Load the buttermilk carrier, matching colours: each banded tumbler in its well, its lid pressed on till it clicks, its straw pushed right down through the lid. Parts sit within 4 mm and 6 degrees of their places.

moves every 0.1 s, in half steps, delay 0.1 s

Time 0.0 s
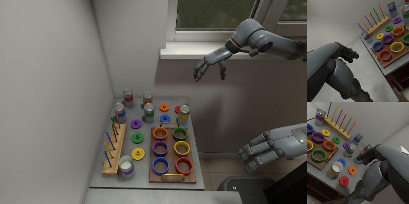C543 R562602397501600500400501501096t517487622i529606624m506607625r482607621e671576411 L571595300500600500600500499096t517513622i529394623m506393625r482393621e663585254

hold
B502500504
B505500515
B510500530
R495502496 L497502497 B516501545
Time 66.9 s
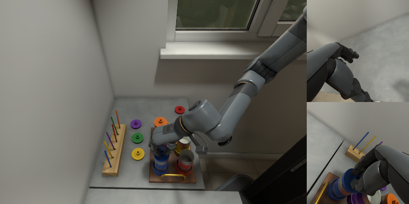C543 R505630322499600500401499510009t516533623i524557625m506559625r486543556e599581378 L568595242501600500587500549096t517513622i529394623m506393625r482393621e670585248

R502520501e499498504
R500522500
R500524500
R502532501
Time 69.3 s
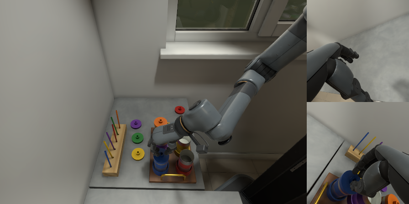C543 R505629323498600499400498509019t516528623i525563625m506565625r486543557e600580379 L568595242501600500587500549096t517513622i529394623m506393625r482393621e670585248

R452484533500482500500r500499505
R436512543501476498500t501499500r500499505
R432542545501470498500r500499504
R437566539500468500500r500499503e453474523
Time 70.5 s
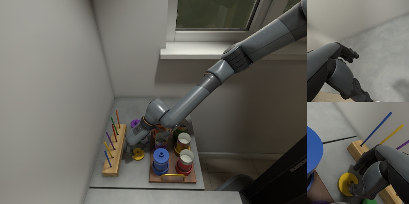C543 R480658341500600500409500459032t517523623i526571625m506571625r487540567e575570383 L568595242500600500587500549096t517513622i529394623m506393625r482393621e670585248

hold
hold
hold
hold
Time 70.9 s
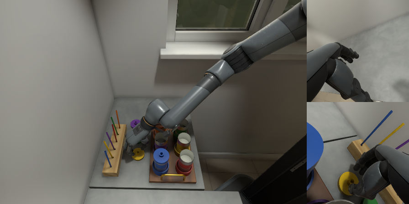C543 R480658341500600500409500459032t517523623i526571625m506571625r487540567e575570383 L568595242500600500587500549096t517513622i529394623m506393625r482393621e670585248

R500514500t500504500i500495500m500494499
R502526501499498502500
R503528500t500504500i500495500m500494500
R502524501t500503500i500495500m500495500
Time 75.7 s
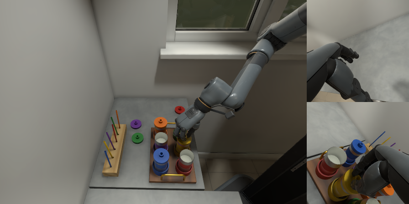C543 R530634341500600500409500459008t516532623i524555624m506558624r487542557e617561407 L569595242500600500587500549096t517513622i529394623m506393625r482393621e671585248

R502506501 L496500499
R500504500
R502504501
L499500502
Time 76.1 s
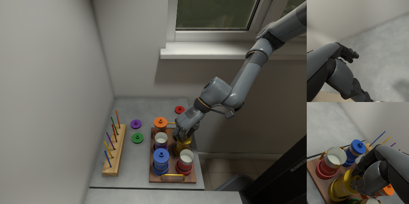C543 R530634341500600500409500459008t516532623i524555624m506558624r487542557e617560408 L568595242500600500587500549096t517513622i529394623m506393625r482393621e671585248

hold
Rt501510498i500496499m500495498r500501500
R500504503t500503499i500499499m500498499
Rt500499500i500501500m500501500r500499500
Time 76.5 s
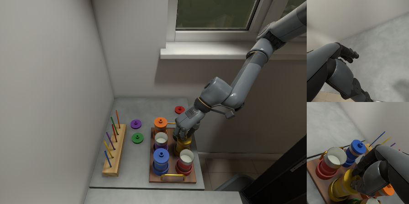C543 R530634341499600500409499459008t516532623i524555624m506558625r487542557e617560408 L568595242500600500587500549096t517513622i529394623m506393625r482393621e670585248

R500502500t500498500i500501500m500501500r500499500
R500498500t500498500i500502500m500502500
R500484500t500497500i500502500m500502500
R496468502t500494500i501508500m500508500r500500502
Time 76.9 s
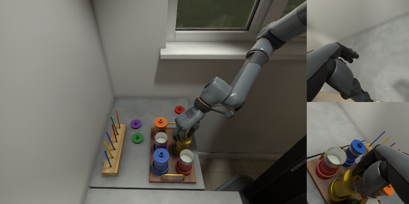C543 R530633341500600500409500459013t516530623i524557624m506561625r487541557e617560408 L568595242500600500587500549096t517513622i529394623m506393625r482393621e670585248

R482458503t500491500i501513500m500512499r500499505
R461458507t500494501m500509500r500498506
R433468513t501498500r500499506
R412486516r500500505 L498500499
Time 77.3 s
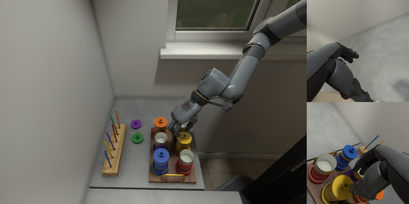C543 R524625343499600500409499459032t516522624i526569624m506571624r487540562e613557411 L568595242500600500587500549096t517513622i529394623m506393625r482393621e670585248

R400502519i500501501
R401514517r500500502
R405526518r500500501
R413536522
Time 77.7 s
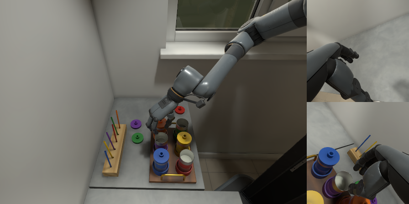C543 R503626346500600500409500459032t517523623i526571625m506572625r487540566e597557410 L568595242500600500587500549096t517513622i529394623m506393625r482393621e670585248

R424552531
R436566538
R447576540
R456580541
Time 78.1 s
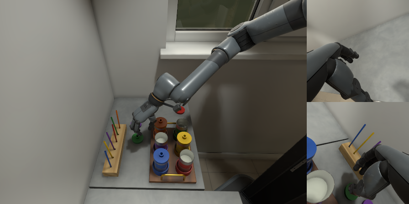C543 R487638353500600500409500459032t517523623i526571625m506572625r487540566e585559404 L568595242500600500587500549096t517513622i529394623m506393625r482393621e670585248

R463582539
R469576534
R479556526
R488536518
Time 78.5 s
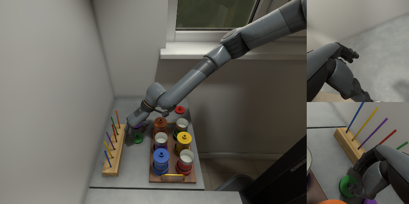C543 R479655361500600500409500459032t517523623i526571625m506571625r487540566e576562395 L568595242500600500587500549096t517513622i529394623m506393625r482393621e670585248

R495518509
hold
hold
hold
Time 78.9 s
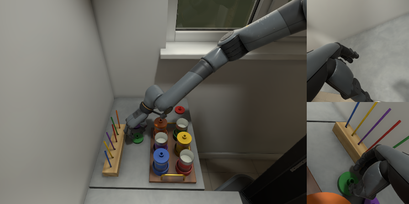C543 R478658363499600500409500459032t517523623i526571625m506571625r487540566e573562392 L568595242500600500587500549096t517513622i529394623m506393625r482393621e670585248

R501512498500502500500t500502501i500496500m500497500
R501526498t500504501i499494500m500495500
R500530500t500504500i499493500m500495500
R500526500t500506500i499493500m500495500
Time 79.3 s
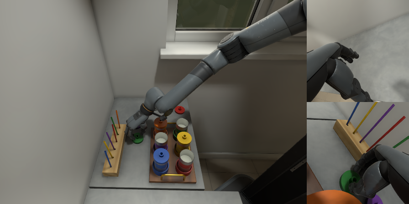C543 R478662363500600500409500460026t517525624i525567625m506568625r487540566e572563390 L568595242500600500587500549096t517513622i529394623m506393625r482393621e670585248

R500514500t500505500i499493500m500495500
Rt500505500i499493500m500495500
Rt500505500m500495500
Rt500506500m500495500
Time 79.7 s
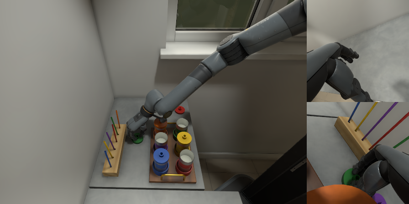C543 R478664363499600500409499459014t517530624i525559625m506562625r487540566e571564388 L568595242500600500587500549096t517513622i529394623m506393625r482393621e670585248

Rt500506500i500498499m500495500
Rt500504499i500495499m500498499
Rt501509497i499493498m500497498r500500498
Rt501512495i499491497m500495497r500500497
R502500501t501511496i499493497
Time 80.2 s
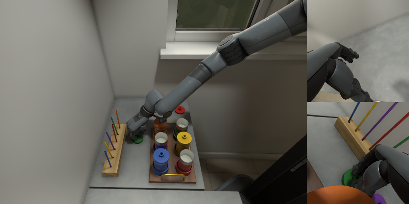C543 R478664363499600500409499459009t517532624i524557625m506560625r487540565e571564388 L568595242500600500587500549096t517513622i529394623m506393625r482393621e670585248

R503486500t501512496i499492497r500500497
R503464497t501511497i500494498r500500497
R508436494500502500500t501509497i500495498m500497498
R514414489500504500500r500500497
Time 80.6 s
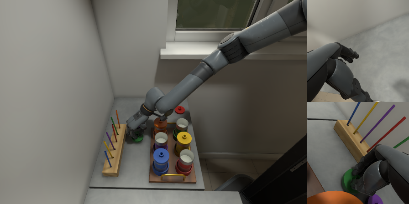C543 R479659362500600500408500460009t517533623i524556625m506559624r487540562e573564390 L568595242501600500587500549096t517513622i529394623m506393625r482393621e670585248

R521404486500506500500t501510497
R525400485500506500500t501511497i499494498m500496499r500501497
R533400485498506499500t501513497i499493498m500495499
R541406484498506499500t501513496m500495498r500501498
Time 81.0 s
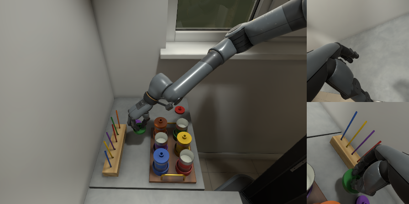C543 R483638359499600500407499464009t517533623i524557625m506560624r487541559e582559401 L568595242501600500587500549096t517513622i529394623m506393625r482393621e670585248

R556418489500508500500i499492497r500501499
R572434494500508500500m500494497r500501499
R590462501498506499500r500501499
R600488507500506497500e581484527
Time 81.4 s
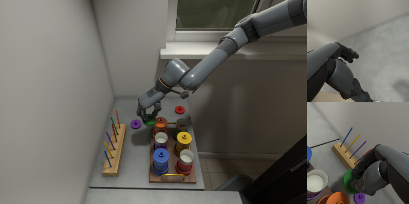C543 R496622358499600500405499469008t517533623i524556625m506559624r487542557e593554411 L568595242501600500587500549096t517513622i529394623m506393625r482393621e670585248

R602512511500506497500e587492517
R600528514500506500500e593500506
R594534515500506500500
R585532513
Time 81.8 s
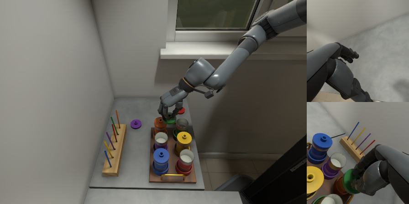C543 R518625361499600500403499474008t517533623i524556625m506559624r486542556e612552415 L568595242501600500587500549096t517513622i529394623m506393625r482393621e670585248

R566526507500502497500t502509498i500495499m500497499
R543518504
R520510501500502500500
hold
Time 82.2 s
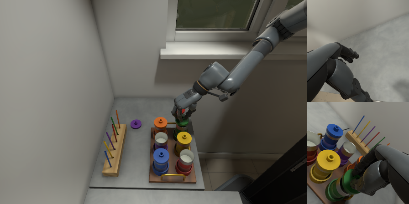C543 R531629362500600500403500475009t517533624i524556625m506560624r486542556e626552413 L568595242500600500587500549096t517513622i529394623m506393625r482393621e670585248

hold
hold
R500502500497500500500
R501504498494500501500
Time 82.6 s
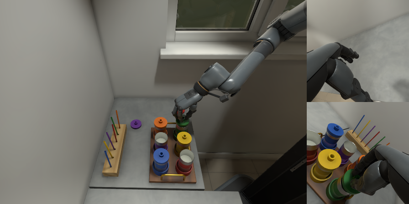C543 R531630362499600500403499476009t517533624i524556625m506560624r486542556e627552413 L568595242500600500587500549096t517513622i529394623m506393625r482393621e670585248

R501508498493500499500
R500510497493500499500
R500514497
R501518498
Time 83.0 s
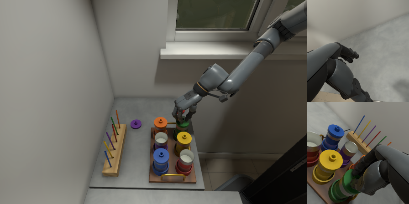C543 R531631361499600495403498476009t517533624i524556625m506560624r486542556e627552413 L568595242500600500587500549096t517513622i529394623m506393625r482393621e670585248

R500522500
R500524500
R503530500
R500538500t501511496i499494497m500496498
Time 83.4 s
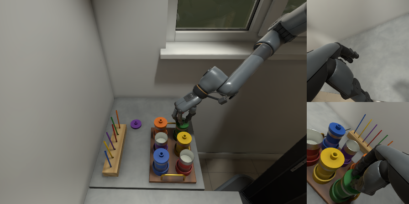C543 R531634361499600495403498476008t517533624i524556625m506559624r486542556e627554411 L569595242500600500587500549096t517513622i529394623m506393625r482393621e670585248

R499540502t501512496i499493497m500495498
R497538503t502513496
R497530503
R500520503t502513497
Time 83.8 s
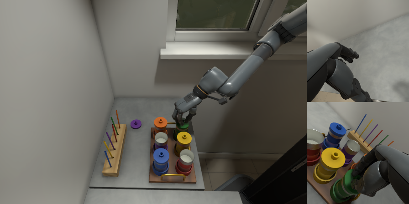C543 R531634361499600495403498476007t516533623i524554624m506560624r486542556e626555411 L569595242500600500587500549096t517513622i529394623m506393625r482393621e671585248

R500512503
R499504502
hold
hold
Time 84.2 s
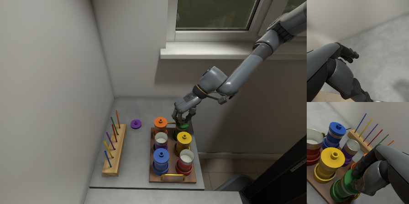C543 R531634361500600495403499476007t516533623i524554624m506560624r486542556e626554412 L568595242500600500587500549096t517513622i529394623m506393625r482393621e670586248

R500504500
R500504500
Rt501509497i500495498m500495498
Rt500503499i500498499m500498499
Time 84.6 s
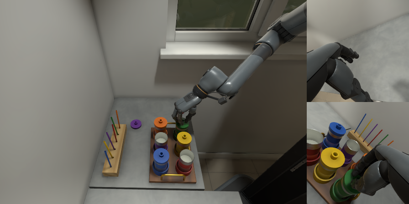C543 R531634361500600495403499476007t516534623i524555624m506560624r486542556e627554411 L568595242500600500587500549096t517513622i529394623m506393625r482393621e670585248

R500502500t500499500i500501500m500501500
R500500500t500499500i500502500m500502500
R500496500t500498500i500502500m500502500
R500482500t500497500i500502500m500502500
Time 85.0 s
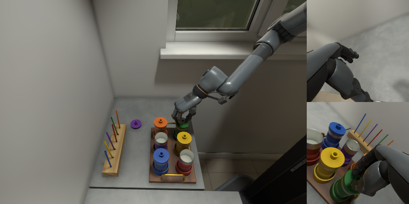C543 R531634361500600495403499476011t516532623i524556624m506562624r486542556e627554411 L568595242500600500587500549096t517513622i529394623m506393625r482393621e670585248

R496466502t500494500i501507500m500505500r500499502
R485460509502504501500t500491500i501514500m500509500r500499505
R469462519502506501500t501493500m500507500r500499505
R446480531500508500500r500499505
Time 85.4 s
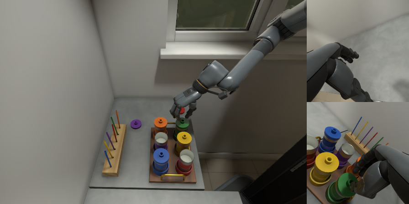C543 R529627363499600495403498478026t516525623i525566624m506568624r487541560e627551413 L568595242500600500587500549096t517513622i529394623m506393625r482393621e670585248

R427502542501510498500r500499505e441500509
R415518547501512498500r500499505e435510501
R414528546503514500500e436522489
R416536543503516500500
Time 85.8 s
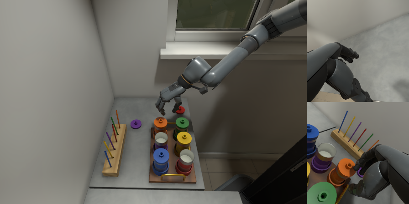C543 R513628372500600496401499485032t517522623i526571624m506571624r487540566e616551415 L568595242500600500587500549096t517513622i529394623m506393625r482393621e670585248

R418542537503516500500
R421552531503516500500
R423560525503516500500
R425566522504516501500
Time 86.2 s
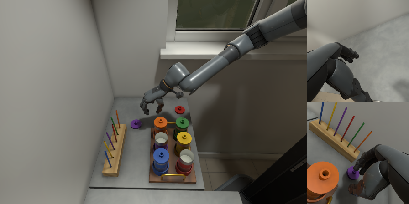C543 R495638380500600498400500497032t517522623i526571624m506571624r487540567e602559409 L568595242500600500587500549096t517513622i529394623m506393625r482393621e671585248

R428568519504514501500
R435568517502512501500
R442562514502510501500
R457548509503508500500
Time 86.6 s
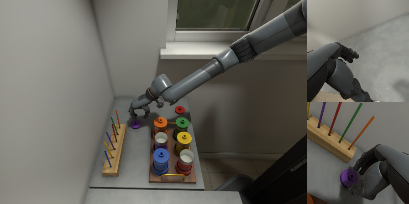C543 R480652384500600499400500508032t517522623i526571624m506571624r487540567e587567396 L568595242500600500587500549096t517513622i529394623m506393625r482393621e671585248

R473532504
R487518503
hold
hold
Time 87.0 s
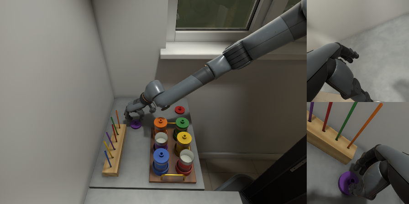C543 R474658385501600500401500510032t517522623i526571624m506571624r487540567e578569387 L568595242501600500587500549096t517513622i529394623m506393625r482393621e671585248

hold
R500512500500500503500t500502500i500498500m500498500
R500524500t500504500i500496500m500496500
R501530498499502502500i500496500m500496500
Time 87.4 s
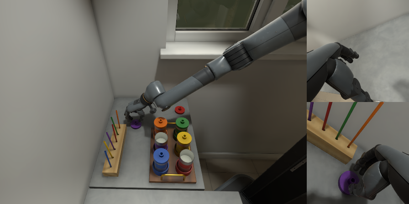C543 R474660385499600501401499510030t517523623i526570624m506570624r487540567e578569386 L568595242500600500587500549096t517513622i529394623m506393625r482393621e671585248

R500524500t500504500i500496500m500496500
R500514500i500496500m500496500
Rt500503500i500496500m500496500
Ri500496500m500496500
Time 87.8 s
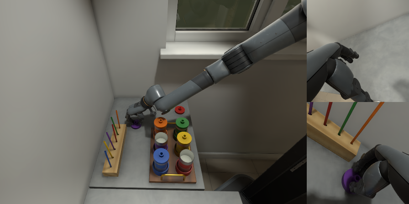C543 R474664385499600500401499511021t517527623i525565625m506565624r487540567e576571382 L568595242500600500587500549096t517513622i529394623m506393625r482393621e670585248

Rt500503500i500496500m500495500
Rt500503500i500496500m500495500
Rt500503500i500495500m500501500
Rt500504500i500496500m500502500
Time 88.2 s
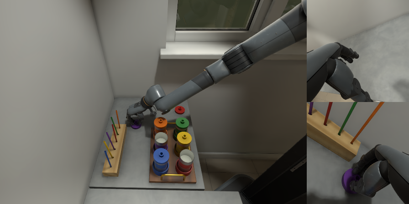C543 R474664385499600500401499511014t517530623i525560625m506560625r487540567e576571382 L568595242500600500587500549096t517513622i529394623m506393625r482393621e671585248

hold
Rt500502500i500499500
Rt500503499i500497499m500497499
Rt501508498i500495498m500495498r500500497
Rt501512496i499493497m500493497
Rr500500497
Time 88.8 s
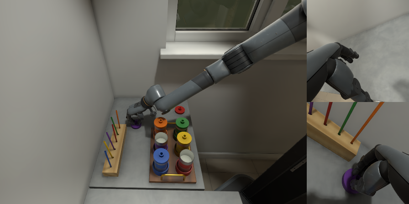C543 R474664385499600500401499511010t517533623i524557624m506560624r487540565e576571382 L568595242500600500587500549096t517513622i529394623m506393625r482393621e671585248

Ri499493498r500500497
Rr500500497
R500498500r500500497
R503490497r500500497
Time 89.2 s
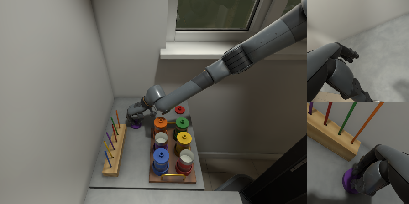C543 R474664385499600500401499511008t517533623i524557624m506560624r487540561e576571382 L568595242500600500587500549096t517513622i529394623m506393625r482393621e671585248

R504476493t500506498i500496498m500497499
R511458478r500501497
R519442461i500496499
R525428448t501508498
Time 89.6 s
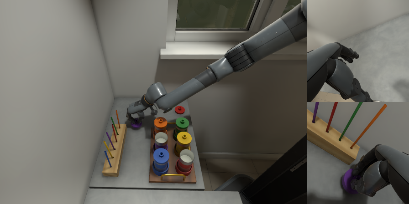C543 R476658382499600500401499511009t517533623i524556624m506560624r487541558e580571386 L568595242501600500587500549096t517513622i529394623m506393625r482393621e670585248

R526420439t501509498m500496499r500501499e539494537
R526418436t502511497i500494498m500495498
R526418436501498498500r500502499
R529422433t501511497i499493498m500494498
